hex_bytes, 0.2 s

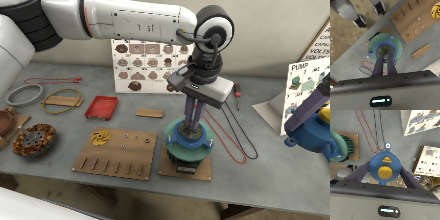R 375 299 213, 0 100 0, 99 0 -12, 108. L 80 354 269, 0 100 0, -80 0 60, 13. Base. Head 15 48. Camera 560, 0 74 67, 100 0 0

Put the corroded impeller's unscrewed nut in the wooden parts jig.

8008008008008008003CD8037FA800800800800FFE800800800800800
